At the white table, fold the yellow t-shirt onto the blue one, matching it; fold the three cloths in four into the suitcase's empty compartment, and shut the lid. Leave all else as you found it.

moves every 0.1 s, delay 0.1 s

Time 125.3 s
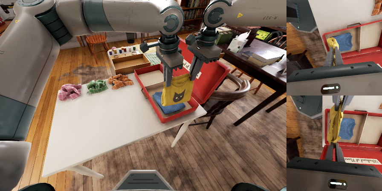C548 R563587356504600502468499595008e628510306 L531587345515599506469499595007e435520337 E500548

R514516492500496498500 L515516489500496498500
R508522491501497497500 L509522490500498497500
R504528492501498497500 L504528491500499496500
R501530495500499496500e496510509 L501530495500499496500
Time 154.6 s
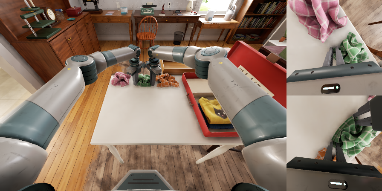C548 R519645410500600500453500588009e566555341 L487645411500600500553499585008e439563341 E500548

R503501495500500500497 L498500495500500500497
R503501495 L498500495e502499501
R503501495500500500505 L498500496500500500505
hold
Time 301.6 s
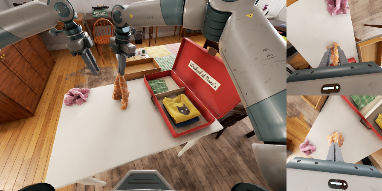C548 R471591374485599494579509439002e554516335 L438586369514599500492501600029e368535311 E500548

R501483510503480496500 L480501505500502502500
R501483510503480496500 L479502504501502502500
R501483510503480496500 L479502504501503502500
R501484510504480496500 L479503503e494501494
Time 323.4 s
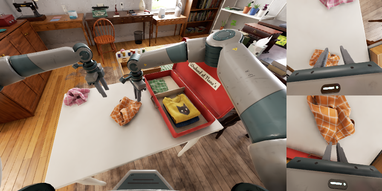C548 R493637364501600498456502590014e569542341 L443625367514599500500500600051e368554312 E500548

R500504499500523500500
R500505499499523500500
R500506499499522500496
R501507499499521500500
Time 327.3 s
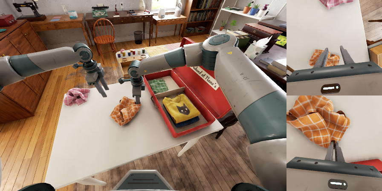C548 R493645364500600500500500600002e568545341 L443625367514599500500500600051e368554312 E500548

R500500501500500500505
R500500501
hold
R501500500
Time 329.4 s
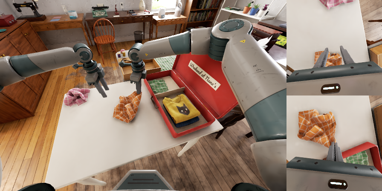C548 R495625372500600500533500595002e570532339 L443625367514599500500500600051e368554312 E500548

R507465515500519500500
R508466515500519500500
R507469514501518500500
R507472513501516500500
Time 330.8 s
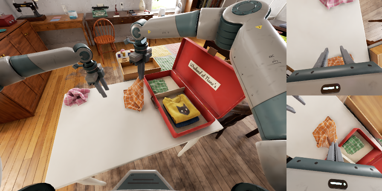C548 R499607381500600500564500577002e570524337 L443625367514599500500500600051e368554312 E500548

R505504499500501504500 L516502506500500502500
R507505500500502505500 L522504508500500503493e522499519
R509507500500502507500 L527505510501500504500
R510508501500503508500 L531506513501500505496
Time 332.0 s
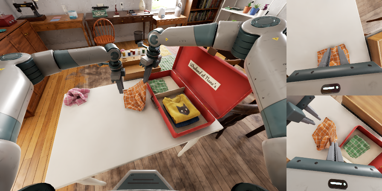C548 R505614382480598500568514572002e588532336 L466631378502600500500500600030e394555330 E500548

R503502499500501503500 L511501504e516498507
L506500502501500501500
hold
hold
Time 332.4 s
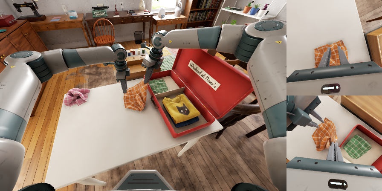C548 R506615382476597500568517571002e592534335 L471632380500600500500500600030e400555333 E500548

L500499499
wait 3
R500499499
L499499499
R499499499
hold
hold
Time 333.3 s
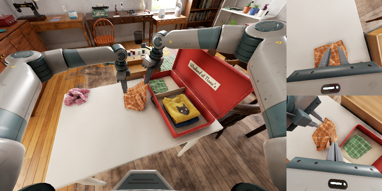C548 R506616383476597500568517571002e592534335 L471632380500600500500500600030e400555333 E500548

hold
hold
L499501502500498500500
L498502506500497500500
L497505511500494500500
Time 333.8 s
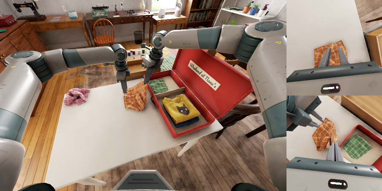C548 R506616383476597500568517571002e592534335 L470632381500600500498500600030e400555333 E500548

L496508514500492500500
L496511516500489500500
L495514516500488500500
L497517512500489500500
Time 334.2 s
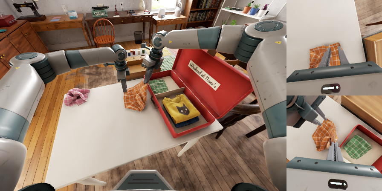C548 R506616382476597500568517571002e592534335 L469635385500600500490500599030e402557334 E500548

L498519507501492500500
L499520502501495500500
L500519500
L500517499
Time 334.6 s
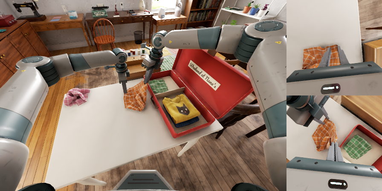C548 R506616382476597500568517571002e592534335 L468641388500600500481500598030e403560334 E500548

L500513499
L500508500
hold
L500501499500500500497
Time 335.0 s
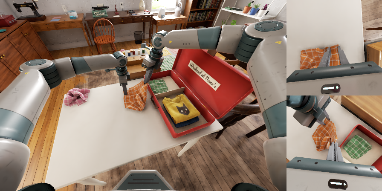C548 R506616382476597500568517571002e592534335 L469646388500600500481500598030e404563334 E500548

L500500499500500500508
hold
hold
hold
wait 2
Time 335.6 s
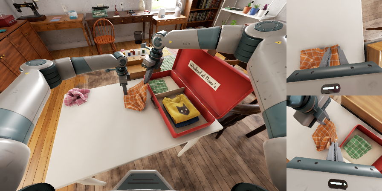C548 R506616383476597500568517571002e592534335 L469646388500600500481500598028e404563334 E500548

hold
L500500500500500500495
hold
L500500501500500500490
L499500501
L499500501500500500495
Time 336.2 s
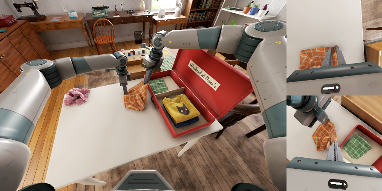C548 R506616383476597500568517571002e592534335 L469646388500600500481500598018e404563334 E500548

L499500501
L499500501500500500497
L499500502
L500500502500500500497
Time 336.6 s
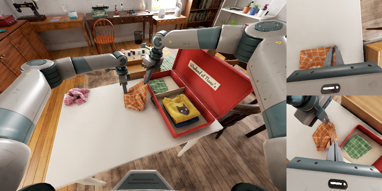C548 R506616383476597500568517571002e592534335 L468646389500600500481500598010e404563334 E500548

hold
L500500501
hold
hold
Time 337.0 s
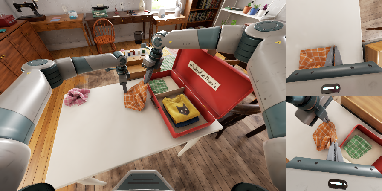C548 R506616383476597500568517571002e592534335 L468646390500600500481500598004e405563334 E500548

hold
L499500500501500500495
hold
hold
L500500499
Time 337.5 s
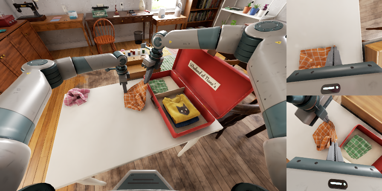C548 R506616383476597500568517571002e592534335 L468646390500600500481500598002e405563334 E500548

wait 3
R500498499500499500500 L499496499
R500497499 L497490499500501500500
R499494499501497500500 L495481499500502500500
R498491500501496501500 L493472499500503500500e497483501
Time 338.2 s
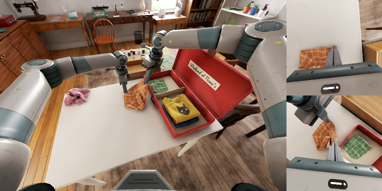C548 R506615382476597500568517571002e591534335 L468644390500600500481500598002e404562334 E500548

R497488500502494501500 L492464499500503500500
R497487501502493501500 L490459498500504500500
R496486502502493501500 L488457498500504500500
R496485503502492501500 L487456499500504500500
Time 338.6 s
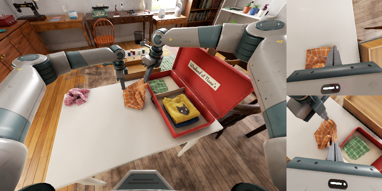C548 R505612383475597500563516576002e591533335 L465634390500600501485500599002e400555333 E500548

R495484504503491502500 L486456499499505500500
R494483505503490502500 L485457499499505501500
R493483507503489502500 L483457499500505501500
R492482508503488502500 L481457499500505500500e492478496
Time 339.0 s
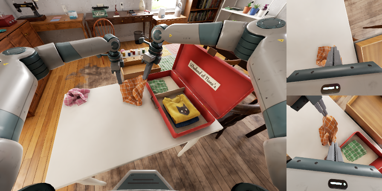C548 R504608384473596500556515581002e591532335 L461622390500600500489500599002e398550332 E500548

R492482509504488502500e488498502 L480458500500505500500e489477495
R491481509504488502500e488497502 L480458499500505500500
R492479509504488502500 L480458500500505500500
R492478507504488502500 L481457499500504500500
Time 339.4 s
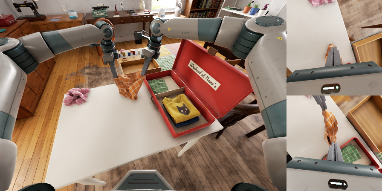C548 R501601388471596500543513589002e587530336 L454607390500600500495500600002e393541329 E500548

R493475506504487502500 L481458500500504500500
R493472504504486502500 L482457499
R493467502505485501500 L482457499
R493463501505484501500 L483457500
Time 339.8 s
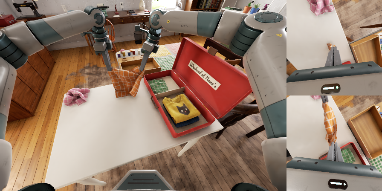C548 R498594390469595500530510595002e585528336 L448594390501600500499500600002e390535327 E500548

R494461500505485500500 L485460499e501480497
R495462499505486500500 L487464500
R496468499504489500500 L489471499
R497475498503491500500 L492478499
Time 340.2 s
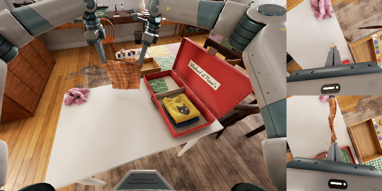C548 R496582390469595500514505599002e582523335 L443582391501600500500500600002e390529325 E500548

R499484499 L496486499
hold
L500496499
hold
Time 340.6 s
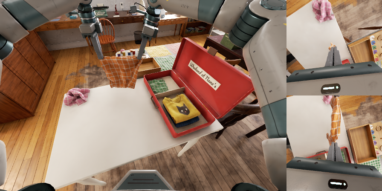C548 R495577391469595500508503600002e581522335 L442577391501600500500500600002e390528325 E500548

hold
hold
hold
hold
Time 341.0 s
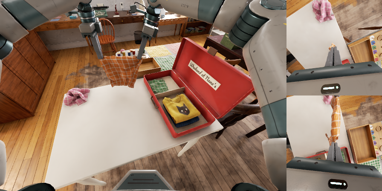C548 R495577390469595500508503600002e581522335 L442577391500600500500500600002e390527325 E500548

L501499499
hold
hold
hold
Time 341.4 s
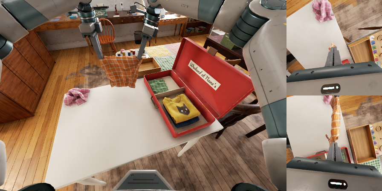C548 R495577390469595500508503600002e581522335 L442577391500600500500500600002e390527325 E500548

hold
hold
hold
hold
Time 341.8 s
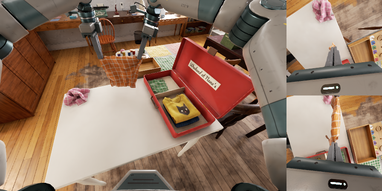C548 R495577390469595500508503600002e581522335 L442577391500600500500500600002e390527325 E500548

hold
hold
hold
hold
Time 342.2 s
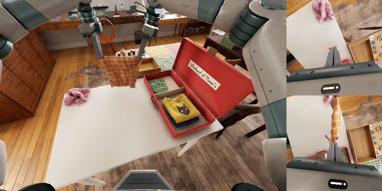C548 R495577390469595500508503600002e581522335 L442577391500600500500500600002e390527325 E500548

hold
hold
hold
hold
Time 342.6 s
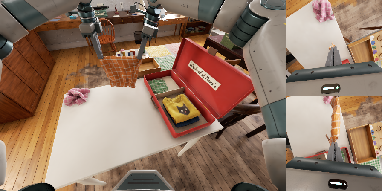C548 R495577390469595500508503600002e581522335 L442577391500600500500500600002e390527325 E500548

hold
hold
hold
hold
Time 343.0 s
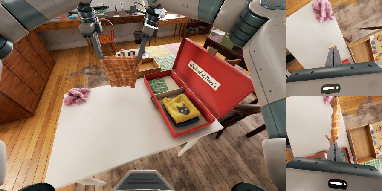C548 R495577390469595500508503600002e581522335 L442577391500600500500500600002e390527325 E500548

R500499498501498501500
R501499499502496502500
R501499499504494504500
R501499499505491506500
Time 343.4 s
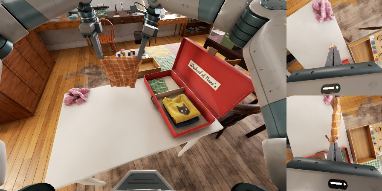C548 R495577390468595500506502600002e582522335 L442577391500600500500500600002e390527325 E500548

R502499499506489508500
R502499499507487509500
R502498499507486510500
R502499498508485510500
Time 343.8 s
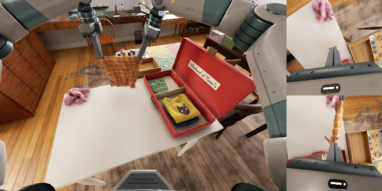C548 R495577391462592502496496600002e587525335 L442577391500600500500500600002e390527325 E500548

R501499498508485510500
R501499499508485510500
R501499499508485510500
R501499499508485510500
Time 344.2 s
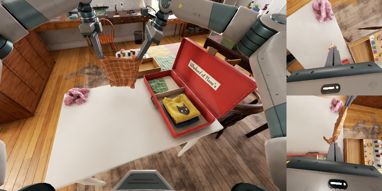C548 R496577390450587502479485597002e594532334 L442577391500600500500500600002e390527325 E500548

R501499499507486510500
R501499499507487509500
R501499498505490507500
R501499498504492505500
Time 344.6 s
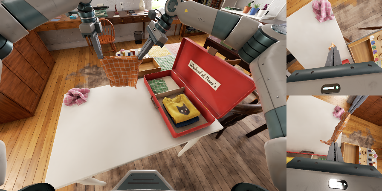C548 R496577391441581501467475591002e598538334 L442577391500600500500500600002e390528325 E500548

Re501505500
hold
R500499499501499501500
hold
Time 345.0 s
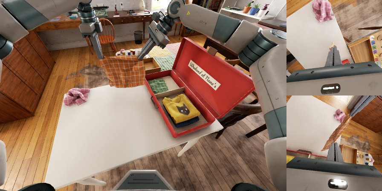C548 R496577390439579500463472588002e599539333 L442577391500600500500500600002e390527325 E500548

hold
hold
hold
hold
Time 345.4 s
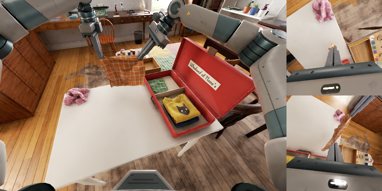C548 R496577390438579500463471588002e599539333 L442577391500600500500500600002e390527325 E500548

hold
hold
hold
hold
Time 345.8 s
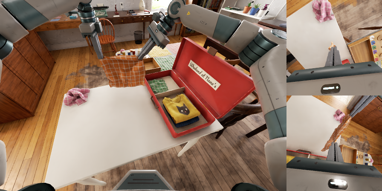C548 R496577390438579500463471588002e599539333 L442577391500600500500500600002e390527325 E500548

hold
hold
hold
hold
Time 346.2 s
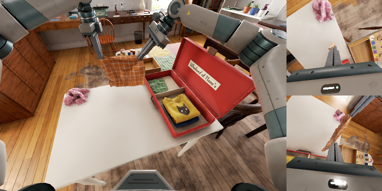C548 R496577390438579500463471588002e599539333 L442577391500600500500500600002e390527325 E500548

hold
hold
hold
hold
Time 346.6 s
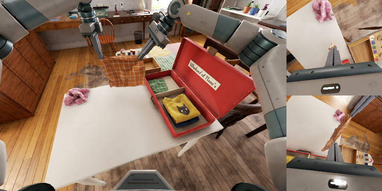C548 R496577390438579500463471588002e599539333 L442577391500600500500500600002e390527325 E500548

hold
hold
hold
hold
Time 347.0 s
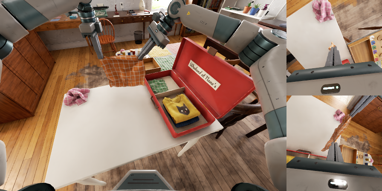C548 R496577390438579500463471588002e599539333 L442577391500600500500500600002e390527325 E500548

hold
R494500499500500499500 L494500499
R486501500 L486502500
R475504500501499498500 L475504500
R468507499502498497500 L467507498
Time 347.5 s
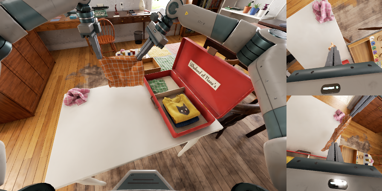C548 R492578391439579500462472588002e596539335 L438578391500600500499500600002e387528324 E500548

R465511496502498496500 L465511496
R468515493502498496500 L467516492e479509489
R477520485502498494500 L477521485
R487525477503497492500 L487525477
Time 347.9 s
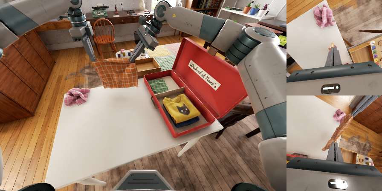C548 R483582390442582500459472587002e589538337 L429582390501600500499500600002e383531321 E500548

R496529468503497491500 L496528469
R500530463503497491500 L500530463501501501500
R502530461503498491500 L502530461502500500500
R502530461504499492500e505495498 L502530461503500500500
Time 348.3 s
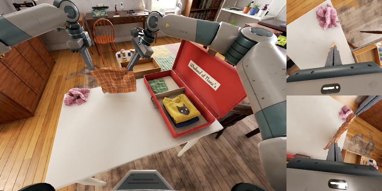C548 R481591381450587501454473585002e588538337 L427591381500600501500499600002e374535316 E500548

R502529461504499492500e504495498 L501529462503500500500
R502529461504499492500 L501528461503500500500
R502528461504499492500 L501528461503500500500e479512480
R502528461504499493500 L502527461503500500500
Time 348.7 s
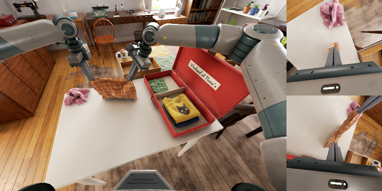C548 R481600369458591505451473583002e589536337 L427601369499600505500495600002e366540309 E500548

R501527461504500493500 L501527460503500500500
R501527461504500493500 L501527460503500499500
R501526461504500493500 L501526460503501499500
R501526460503500493500 L501526460503501500500
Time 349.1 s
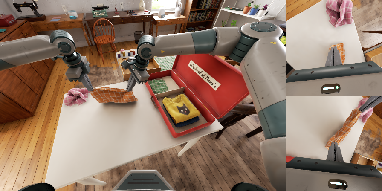C548 R481610356466594510449473582002e587535337 L427611356500600509500491600002e357545300 E500548

R502525459503500494500 L501525460503500500500
R502525459503501494500e483501504 L502525459503500500500
R502525459503501494500e479499504 L502524459503500500500
R501524459503501494500e478501505 L502523459504500500500
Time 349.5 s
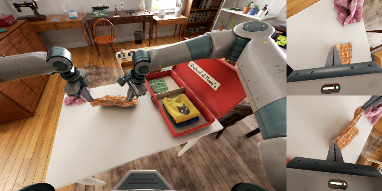C548 R481619343472595513448474581002e582535338 L427619343500599513500487599002e353549294 E500548

R501522462503500495500e477503504 L501522462
R501519465503500495500 L501519465503500500500
R502515472502500496500 L501515472
R501511478502500497500 L501510478
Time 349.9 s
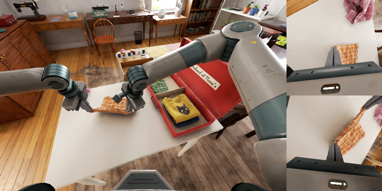C548 R481625333477596516447474581002e577535339 L427625333500599516500484599002e350552290 E500548

R502506487 L501506486501500500500
R501503492
hold
R501500498
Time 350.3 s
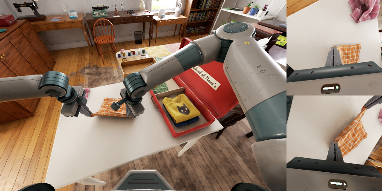C548 R481627329479596517446474580002e573536340 L427627329500598517500483598002e349554288 E500548

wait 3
R502498499499502500500 L501498501
R502497500498504500500 L501497502499501500500
R502496501496507500500 L502495504498501500500
R503495503495509500500 L503494506497501500500
